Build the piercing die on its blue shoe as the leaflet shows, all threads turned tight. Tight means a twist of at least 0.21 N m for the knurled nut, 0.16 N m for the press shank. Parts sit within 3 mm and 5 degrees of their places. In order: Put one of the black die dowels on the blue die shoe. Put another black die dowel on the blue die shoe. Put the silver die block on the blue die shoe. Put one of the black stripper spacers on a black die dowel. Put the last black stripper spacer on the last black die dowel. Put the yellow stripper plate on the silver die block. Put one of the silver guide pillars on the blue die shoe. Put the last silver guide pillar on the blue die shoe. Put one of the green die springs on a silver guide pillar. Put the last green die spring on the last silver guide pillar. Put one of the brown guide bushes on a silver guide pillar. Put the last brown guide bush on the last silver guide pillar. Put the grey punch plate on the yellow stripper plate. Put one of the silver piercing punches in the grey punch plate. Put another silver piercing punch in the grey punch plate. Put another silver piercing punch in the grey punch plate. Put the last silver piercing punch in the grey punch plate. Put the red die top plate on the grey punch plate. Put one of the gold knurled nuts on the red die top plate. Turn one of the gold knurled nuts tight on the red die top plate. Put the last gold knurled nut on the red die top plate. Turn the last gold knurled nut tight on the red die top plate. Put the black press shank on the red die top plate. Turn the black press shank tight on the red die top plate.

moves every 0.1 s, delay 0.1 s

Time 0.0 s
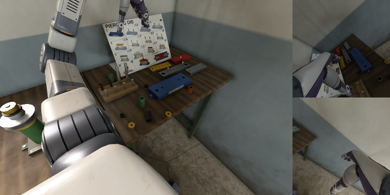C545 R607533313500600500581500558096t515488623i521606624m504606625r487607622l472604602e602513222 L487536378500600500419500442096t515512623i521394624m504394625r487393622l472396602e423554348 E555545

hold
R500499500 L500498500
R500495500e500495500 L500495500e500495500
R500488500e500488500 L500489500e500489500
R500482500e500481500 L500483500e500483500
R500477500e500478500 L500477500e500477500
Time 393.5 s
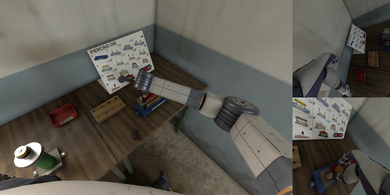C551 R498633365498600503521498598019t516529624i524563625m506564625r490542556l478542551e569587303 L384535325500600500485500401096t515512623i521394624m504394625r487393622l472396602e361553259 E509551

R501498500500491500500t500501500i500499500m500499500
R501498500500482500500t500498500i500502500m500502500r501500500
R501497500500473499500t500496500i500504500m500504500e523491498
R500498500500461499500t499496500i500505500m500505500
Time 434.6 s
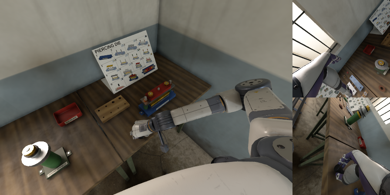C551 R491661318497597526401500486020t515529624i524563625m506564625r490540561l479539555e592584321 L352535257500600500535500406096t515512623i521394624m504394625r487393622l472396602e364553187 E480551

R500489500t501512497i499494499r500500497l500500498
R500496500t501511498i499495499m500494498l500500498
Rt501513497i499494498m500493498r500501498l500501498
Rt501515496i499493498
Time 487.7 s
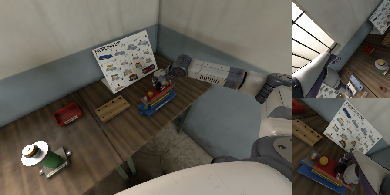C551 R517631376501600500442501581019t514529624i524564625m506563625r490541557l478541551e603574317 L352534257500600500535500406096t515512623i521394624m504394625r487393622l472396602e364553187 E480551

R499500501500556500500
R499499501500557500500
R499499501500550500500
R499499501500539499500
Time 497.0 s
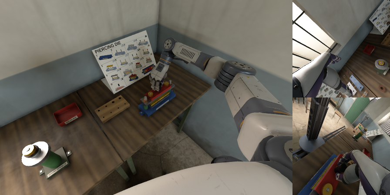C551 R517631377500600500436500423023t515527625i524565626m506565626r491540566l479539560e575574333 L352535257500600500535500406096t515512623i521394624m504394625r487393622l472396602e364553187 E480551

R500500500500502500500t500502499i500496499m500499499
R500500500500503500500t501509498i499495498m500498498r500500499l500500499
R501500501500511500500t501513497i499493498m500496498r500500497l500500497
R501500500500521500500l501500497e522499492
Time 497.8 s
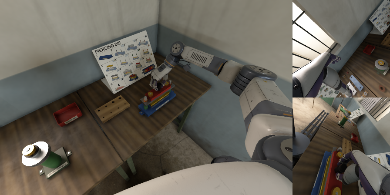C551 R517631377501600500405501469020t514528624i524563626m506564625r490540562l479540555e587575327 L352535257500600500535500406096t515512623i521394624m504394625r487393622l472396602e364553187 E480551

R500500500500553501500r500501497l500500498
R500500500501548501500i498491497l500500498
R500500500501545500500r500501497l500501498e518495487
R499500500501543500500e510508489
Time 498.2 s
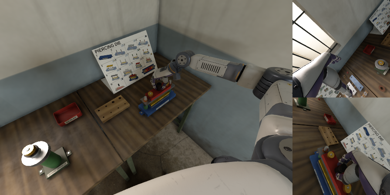C551 R517631377501600500407501536020t515529624i524563626m506563625r490541558l479540553e601571320 L352534257500600500535500406096t515512623i521394624m504394625r487393622l472396602e364553187 E480551

R499500500500543500500e503519491
R500500500500545500500r499501499l500501499
R500500500500548500500
R499500500501552500500
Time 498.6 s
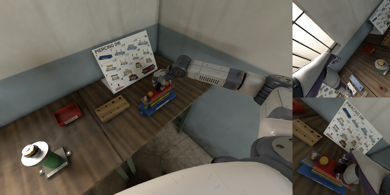C551 R517631376501600499442501581020t515529624i524563626m506563625r490542556l478541551e603576316 L352534257500600500535500406096t515512623i521394624m504394625r487393622l472396602e364553187 E480551

R499500500501556500500t503515496r500502499
R499500500500557500500
R499499501500550500500
R499499500500539499500
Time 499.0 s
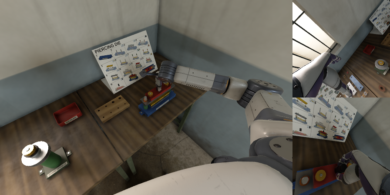C551 R517631376499600500510500600020t514528624i524563626m506563625r490543556l478542551e594583320 L352534257500600500535500406096t515512623i521394624m504394625r487393622l472396602e364553187 E480551

R500499500500522499500
hold
R500499500499502499500t505515496
hold
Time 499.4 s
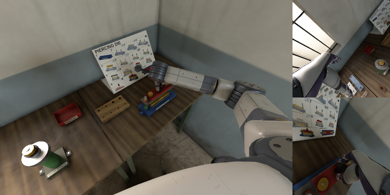C551 R517631376500600501536500593020t514528624i524563626m506563625r490543556l478542551e586588323 L352534257500600500535500406096t515512623i521394624m504394625r487393622l472396602e364553187 E480551

hold
hold
R499500500500496500500t502508498i499496499m500497499
R499500500500491500500t499500500i500499500m500500501
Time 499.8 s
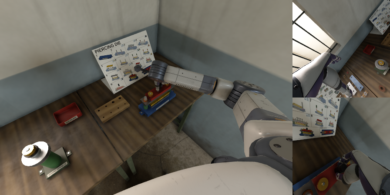C551 R517631376500600500536500593020t515528624i524563626m506563625r490543556l478542551e586588323 L352534257500600500535500406096t515512623i521394624m504394625r487393622l472396602e364553187 E480551

R500500500500482500500t500498500i500502500m500502500e516490496
R500501500500473500500t500496500i500504500m500504500
R500501500500460500500t500495499i500507499m500506499r500499502l500499501
R500501500499450500500t500496500r500496504l501497503
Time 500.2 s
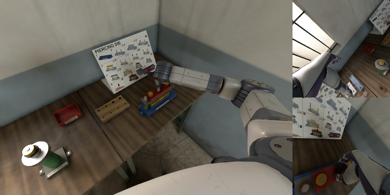C551 R516631377501600500509500600027t515525625i524566626m506567625r490543556l478541551e591585321 L352535257500600500535500406096t515512623i521394624m504394625r487393622l472396602e364553187 E480551

R501500500499446500500t500499500i500503500r500499505l501498505
R501500500500447501500t500501500r500499503e525475491
R501500500500450501500r500501504l500500502
R501499501500454501500r500501503l500501503
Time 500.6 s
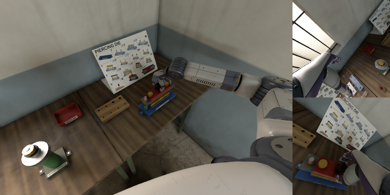C551 R516632376501600500443501582033t515523624i524571625m506570625r490541561l479539556e601578317 L352534257500600500535500406096t515512623i521394624m504394625r487393622l472396602e364553187 E480551

R500499500499455501500r500501503
R500500501499457501500r500500502l500500502
R500500500499457501500l500500501
R500500500500454501500r500499501
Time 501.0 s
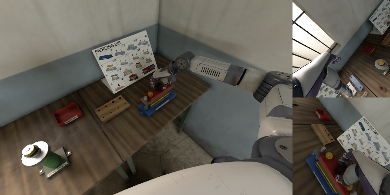C551 R517631377501600500407501537032t515523624i524571626m506571625r490542564l478540558e602574318 L352534257500600500535500406096t515512623i521394624m504394625r487393622l472396602e364553187 E480551

R500500500500449501500l501500501
R500500500500444500500r500499501
R499500500499441500500
R499500500499444500500e448498527
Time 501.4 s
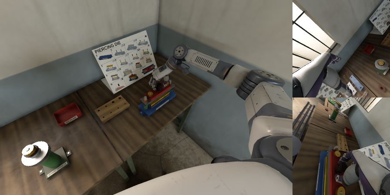C551 R517631377501600501404501471032t515523624i524571626m506571625r490541566l479539559e593577324 L352534257500600500535500406096t515512623i521394624m504394625r487393622l472396602e364553187 E480551

R499500500499453500500
R500500500500467499500e467490516
R501500500500482499500
hold
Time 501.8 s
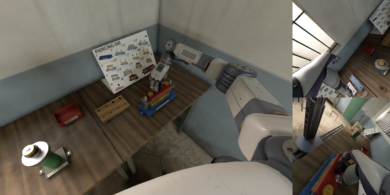C551 R516631376500600500435500424032t515523624i524571626m506571625r490540566l479539559e576576332 L352535257500600500535500406096t515512623i521394624m504394625r487393622l472396602e365553187 E480551

R501500500
hold
Rt500503500i500496500m500497500
R500500500500501500500t500504500i500494500m500496500
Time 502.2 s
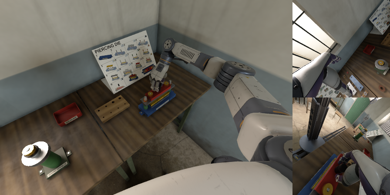C551 R517631377500600500437500423032t515523624i524570626m506570625r490540566l479539559e574575333 L352534257500600500535500406096t515512623i521394624m504394625r487393622l472396602e364553187 E480551

Rt500504500i500494500m500496500
R500500500500502500500t500504500i500494500m500496500
R500500500500502500500t500504500i499499499m500496500
R500500500500502500500t500499500i499500499m500496500
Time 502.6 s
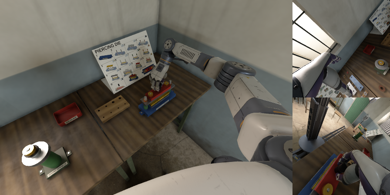C551 R517631377500600500435500424023t515527624i524564626m506565625r490540566l479539559e574575333 L352535257500600500535500406096t515512623i521394624m504394625r487393622l472396602e364553187 E480551

R500500500500503500500t500501500i499497500m499500500
R500500500500509500500t501507498i499493499m500498499r500500499l500500499
R500501500500519500500t501512497i499492498m500497498r500500497l500500497
R501501501501533500500m500496498
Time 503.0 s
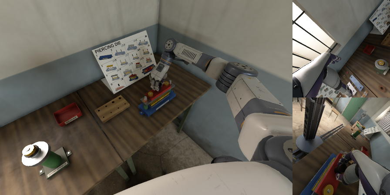C551 R517631376500600500429500429021t514528624i524564626m506564625r490540565l479539559e576575332 L352535257500600500535500406096t515512623i521394624m504394625r487393622l472396602e364553187 E480551

R501501501501547500500t502511498r500500497l501500497
R501500500501555500500r500500497e550496475
R501500500500558500500t503512497i499492498m500496499l501501498
R500500500500554501500t503513497i499491498m500495499r500500497l500500498
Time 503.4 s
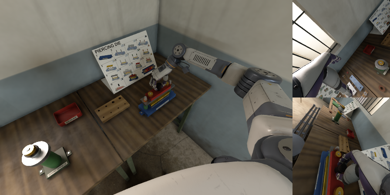C551 R517631377501600500402501483020t514529624i524564625m506564624r490540561l479540555e591576325 L352535257500600500535500406096t515512623i521394624m504394625r487393622l472396602e364553188 E480551

R500500500500549501500t503514496m500494498l500500498
R500500500501545501500r500501497l500500498
R499501500501543500500l500501498
R499501500501542500500e506512491
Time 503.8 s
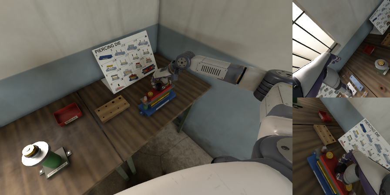C551 R517631377501600500411501545019t514529624i525563626m506563625r490541558l479540553e602572319 L352535257500600500535500406096t515512623i521394624m504394625r487393622l472396602e364553187 E480551

R499500500500540500500t504514496r499501499l500501499e499525492
R499501500500537501500
R499500500500530500500
R499500500500518500500r500501499l500501499
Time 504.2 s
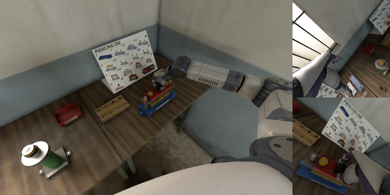C551 R517631377500600500444500583019t514529624i525563626m506563625r490542557l478541552e603578316 L352534257500600500535500406096t515512623i521394624m504394625r487393622l472396602e364553187 E480551

hold
hold
hold
R499500500500496500500t503509498i499495499m500497499
R499501500500491500500t500501500i500499500m500499500
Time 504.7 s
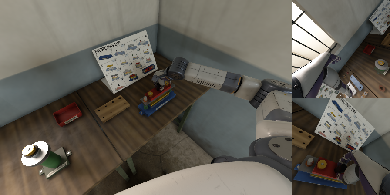C551 R517631377500600500453500588019t514529624i525563626m506563625r490542556l478542551e602580316 L352534257500600500535500406096t515512623i521394624m504394625r487393622l472396602e364553187 E480551

R499501500500482500500t500498500i500502500m500502500
R500501500499474499500t500497500i500504500m500504500
R500501500500468500500t500495500i500508500m500506500r500499502l500499501
R501500501500466500500t501496500i500506500m500505500r500497503l501497503
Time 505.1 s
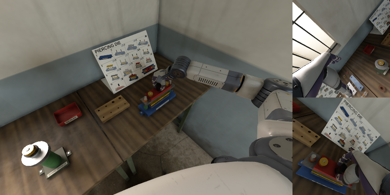C551 R516631376501600500436501577024t514526624i525565626m506565625r490542556l478542551e603578316 L352534257500600500535500406096t515512623i521394624m504394625r487393622l472396602e364553187 E480551

R501499501500466501500t501499500i499503499r500499506l500499504
R501499501500465500500r500499504l501498504
R500500500500466500500r500500503l501499505
R499500500500469500500r500500502
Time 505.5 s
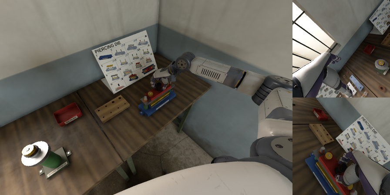C551 R517631377501600500409501541032t514523624i524570625m506570625r490540561l478540555e602577317 L352534257500600500535500406096t515512623i521394624m504394625r487393622l472396602e364553187 E480551

R499500500500479501500r500500502
Ri500499500r500500502l500500502
R501500500500498500500r500500502
Rr500500502
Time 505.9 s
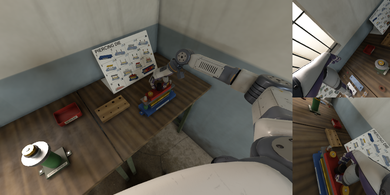C551 R516631377500600500401500513032t514523624i524570625m506570625r490540564l479539559e599578319 L352534257500600500535500406096t515512623i521394624m504394625r487393622l472396602e364553187 E480551

hold
Rt501505500i500496500m500496500
R500500500500501500500
R500500499500502500500t500505500i500496500m500496500
